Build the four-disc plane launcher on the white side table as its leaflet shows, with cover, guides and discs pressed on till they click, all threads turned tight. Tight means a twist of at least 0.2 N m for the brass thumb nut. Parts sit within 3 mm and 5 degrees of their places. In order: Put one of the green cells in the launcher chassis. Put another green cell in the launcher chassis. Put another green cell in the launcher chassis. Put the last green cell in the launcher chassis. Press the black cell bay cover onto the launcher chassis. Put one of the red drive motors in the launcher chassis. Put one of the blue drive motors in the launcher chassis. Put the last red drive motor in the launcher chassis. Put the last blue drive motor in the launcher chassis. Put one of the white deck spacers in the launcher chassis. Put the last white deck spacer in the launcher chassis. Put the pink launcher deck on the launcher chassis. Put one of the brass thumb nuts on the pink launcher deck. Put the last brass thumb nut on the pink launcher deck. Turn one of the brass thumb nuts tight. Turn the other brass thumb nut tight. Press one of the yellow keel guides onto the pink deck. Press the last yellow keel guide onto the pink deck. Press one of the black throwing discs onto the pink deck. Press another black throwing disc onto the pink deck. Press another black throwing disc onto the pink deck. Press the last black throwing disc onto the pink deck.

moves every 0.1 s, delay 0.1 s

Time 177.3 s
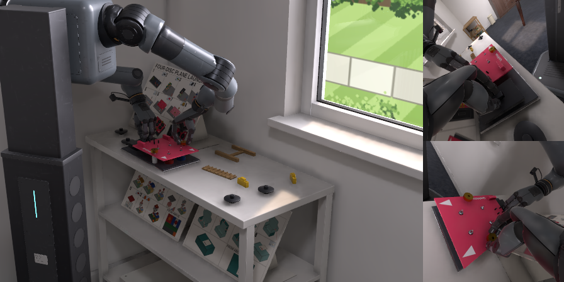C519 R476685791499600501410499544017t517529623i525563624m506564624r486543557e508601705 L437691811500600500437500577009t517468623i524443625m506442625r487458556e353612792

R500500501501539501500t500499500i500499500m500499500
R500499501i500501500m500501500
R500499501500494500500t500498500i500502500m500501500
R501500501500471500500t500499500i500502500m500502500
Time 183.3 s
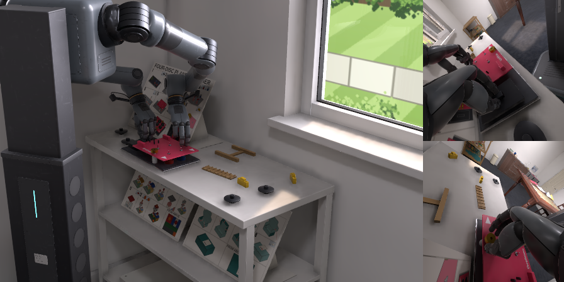C519 R475685790498600500530501405027t517524624i525568624m506568624r487541562e496593746 L437691812500600500437500577009t517467623i524443625m506442625r486457556e354612792

R501501501500475499500i500496500m500496500e502496501
Rt500503500i500499500m500499500
R501501501500498500500t501510498i500497499m500497498r500500499
Rt501516496i500494498m500494497r500500497
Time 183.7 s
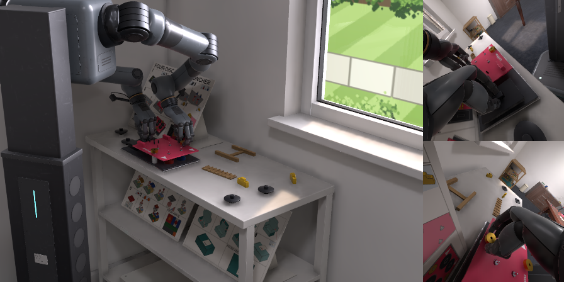C519 R475685790499600500565501424023t517524624i525565625m506564625r487540567e497590747 L437691812500600500437500577009t517468623i524443625m506442625r486457556e353612792

Rt501509498i500497499m500497499
R500500500500506500500t501510498i500496499m500497499r500500497
R500500500500517500500t501511498i500495499m500496499r500500497
R500500501500532500500t502513497i500494499r500500497
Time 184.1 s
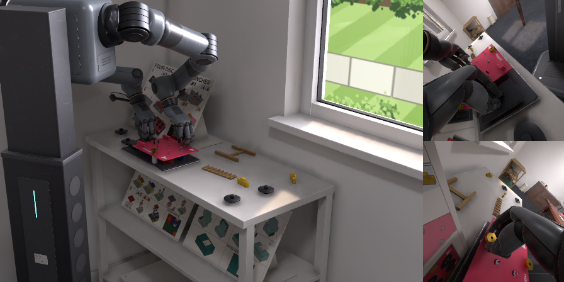C519 R475686790498600500563501422020t516527623i525564624m506563624r487540564e497591747 L437691812500600500437500577009t517467623i524443625m506442625r486457556e353612792

R500500500500546500500t502514496i499493498m500495498r500500497
R500500500500554500500t503516496i499492498m500494498r500500497
R500500500500556501500t503517495i499491497m500493497
R500500500500556501500t503518494r500501498
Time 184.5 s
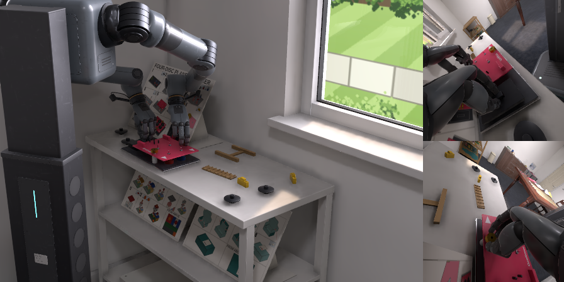C519 R475685790499600500506500400018t516528623i525564624m506562624r487540560e496596745 L437691812500600500437500577009t517467623i524443625m506442625r486457556e353612792

R500500500500557500500r500501498
R500500500500556500500
R500500500500557501500
R500500500501557501500r500501499
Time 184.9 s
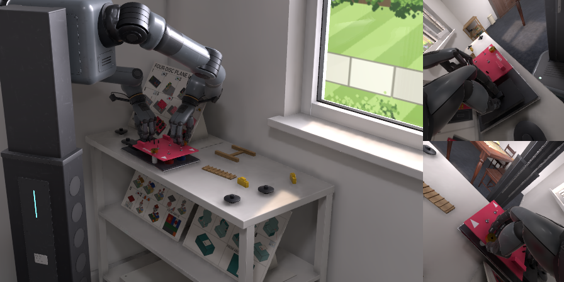C519 R475685791499600500430499428018t516528623i525563624m506561623r487541558e500600735 L437691812500600500437500577009t517467623i524443625m506442625r486457556e353612792

R500500500501556500500
R500500500500556500500
R499500501500556501500
R499500501501557500500e507498449
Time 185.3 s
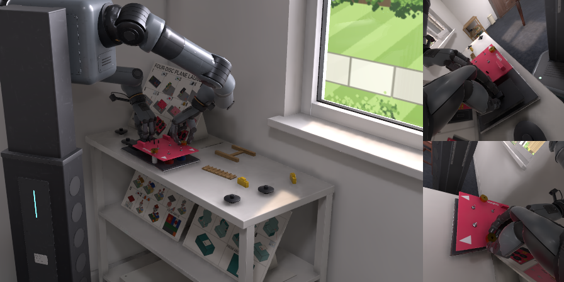C519 R476685791499600501400499493018t515528623i525563624m506562623r487542557e506602716 L437691812500600500437500577009t517468623i524443625m506442625r486457556e353612792

R499500500501557500500
R499500500501551500500t502509498i500496499m500497499
R499500501501539500500t500499500i500499500m500499500
R499499501i500501500m500501500
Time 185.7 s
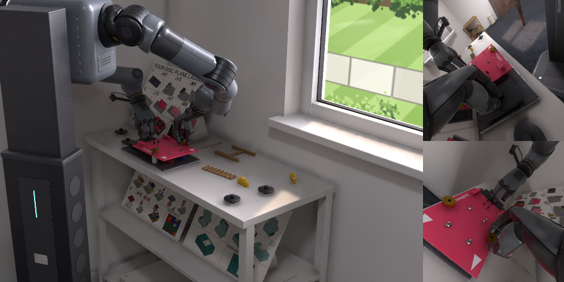C519 R477685791499600500434500575018t515529623i525564624m506562623r487542557e509599698 L437691812500600500437500577009t517468623i524443625m506442625r486457556e354612792

R499499501501493500500t500499500i500502500m500502500
R500500501500471500500t500499500i500502500m500502500
R499500501500455500500t500498500i500502500m500502500
R499500501500446501500
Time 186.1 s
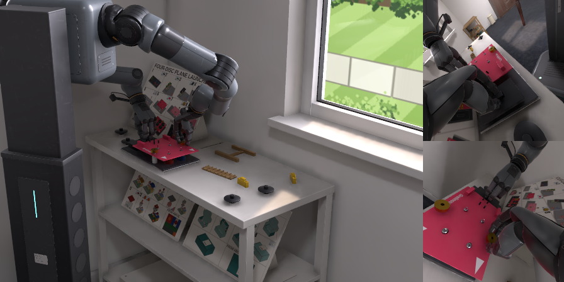C519 R476685791499600500432499573023t515526623i525566624m506564624r487542557e509599698 L437691812500600500437500577009t517468623i524443625m506442625r486457556e353612792

R499500501500443501500
R500500501500443500500t501500500i500501500m500503500r500499504
R500499501500443499500i500501500r500499505
R501499501499443499500i500501500r500499505
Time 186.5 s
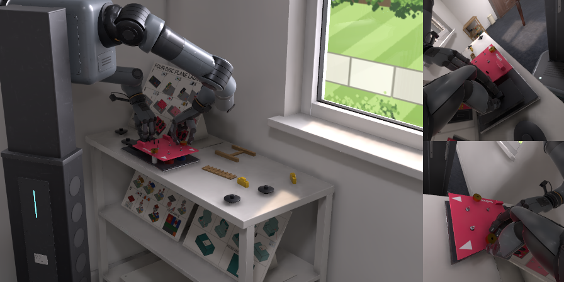C519 R476685791498600502401498511025t515524623i525567624m506565624r487542557e506602715 L437691812500600500437500577009t517468623i524443625m506442625r486457556e353612792

R501500501499443499500t501501500
R501500501499443499500
R501500501499444498500r500500502
R501500501500443498500
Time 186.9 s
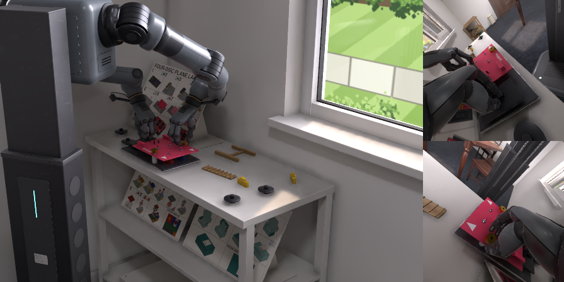C519 R475685791497600501433499426027t516524623i525568624m506568624r487541562e500600735 L437691812500600500437500577009t517467623i524443625m506442625r486457556e353612792

R501500500500443498500
R501500500500443499500i500501500r500500502
R501500501500443499500m500501500
R501501501500450498500t500499500i500496500m500496500r500500503
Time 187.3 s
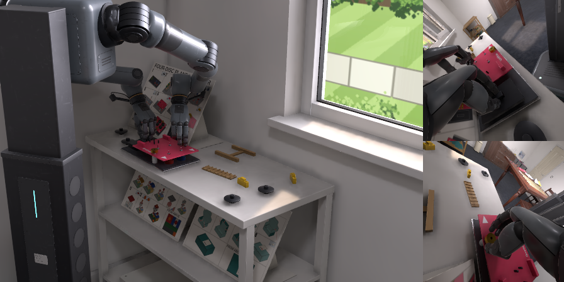C519 R475685790497600501510501400027t517525623i525568624m506568624r487541564e497595745 L437691812500600500437500577009t517467623i524443625m506442625r486457556e353612792

R501501501500461499500m500496500
R501501501499475499500m500496500
R501501501499489499500m500499500
Rt501505500i500499500r500500499
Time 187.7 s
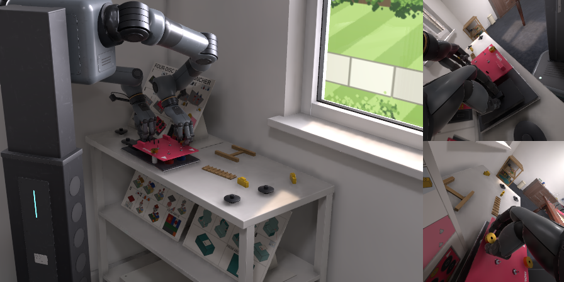C519 R476686790498600500563501423024t517524623i525565624m506565624r487541567e497590748 L437691812500600500437500577009t517468623i524443625m506442625r486457556e353612792

R499500501500500500500t501512498i500496499m500497499r500500497
Rt502519495i499492497m500493497
Rt501515496i499492498m500494498r500500497
Rt501514496i499491498m500493498r500500497
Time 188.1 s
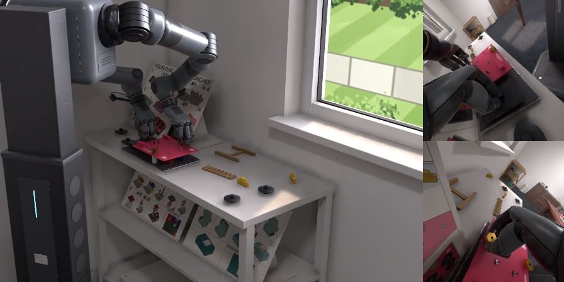C519 R475686790499600499565500424020t517528623i525565624m506564624r487541565e497590748 L437691812500600500437500577009t517468623i524443625m506442625r486457556e353612792

R500500500500502500500t500511498i499493499m500495499r500500497
R501500500500512500500r500500497
R501500500500524500500r500500497
R500501500500539500500
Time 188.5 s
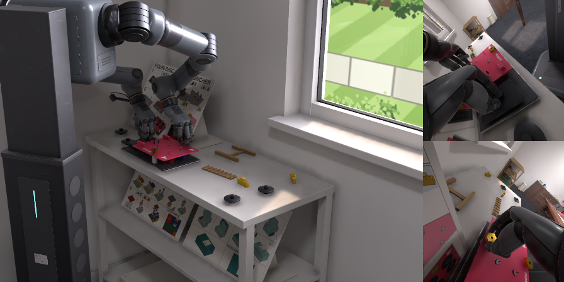C519 R476685790499600500560500420019t516528623i525563625m506563624r487541561e497591748 L437691812500600500437500577009t517467623i524443625m506442625r486457556e353612792

R499501500500550500500t502513496r500501497
R499501500500555501500
R500501500501556501500
R500501500501556500500t503515496i499492498m500494498r500501499 Li499511496m500507497
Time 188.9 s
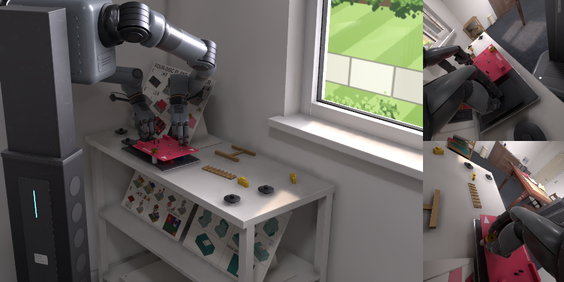C519 R475685790499600500506500400018t516528623i525563625m506563624r487541558e496596745 L437691812500600500437500577009t517468623i524443625m506442625r486457556e353612792

R499501500500557500500t503517495i499491497m500493497r500501499
R500501501500556501500t503520495i499490497m500491497e513512464
R499501501501556501500m500492497
R499500501501556500500
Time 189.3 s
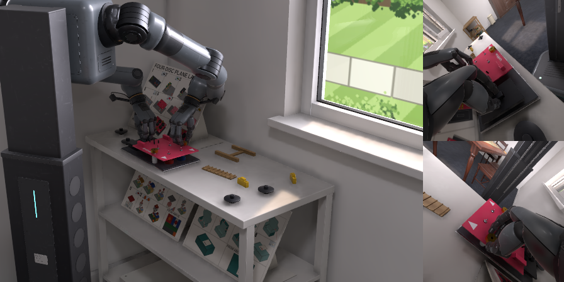C519 R476685791498600500423499436018t516528623i525563625m506562624r486543557e501601733 L437691812500600500437500577009t517467623i524443625m506442625r486457556e353612792

R499501501501556500500t503519494m500493497
R500501501501556500500t503517495i499492497m500494498
R500501501501556500500t503515496i499493498m500495498
R500501501501556500500t503514496
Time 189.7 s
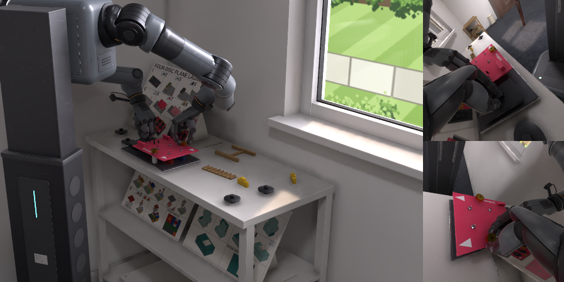C519 R476685791499600500401499514018t516528623i525563625m506562624r486543557e507602713 L437691812500600500437500577009t517468623i524443625m506442625r486457556e353612792

R500501501501555500500t502510498i500494499m500496499
R500501501501545500500t500504499i500498499m500498499
R499500501501530500500t499500500i500500499m500501500
R499500501501505500500t500499500i500501500m500501500
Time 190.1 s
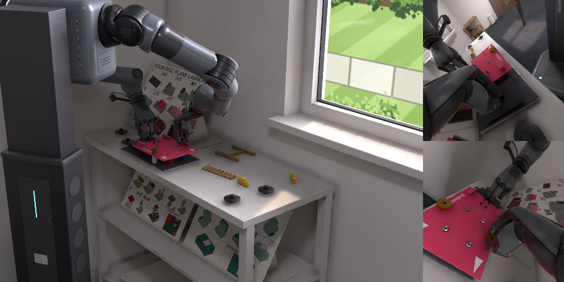C519 R476685791499600500439499580019t516528624i525563625m506562624r486543557e510597698 L437691812500600500437500577009t516468623i524443625m506442625r486457556e353612792

R500500501501482500500t500498500i500502500m500502500e494512501
R500500500500462500500t500498500i500502500m500502500
R500500500500450500500t500497500i500503500m500504500
R500500502500444500500t500498500i500503500
